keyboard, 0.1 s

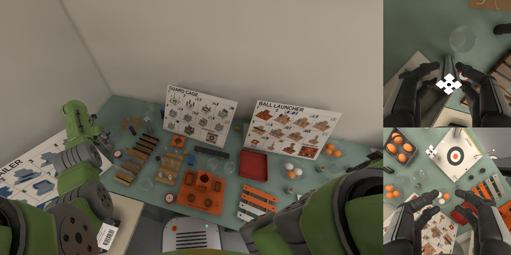R 599 546 161, 0 100 0, -85 0 -53, 29, tips 19 -23 146, 18 23 147, -18 23 147, -18 -23 147. L -511 735 432, 0 100 -1, 99 0 12, 29, tips 18 23 147, 18 -22 147, -18 -23 147, -18 22 147. Base. Camera 834, 0 81 58, 100 0 0

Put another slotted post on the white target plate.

L> f3 s1
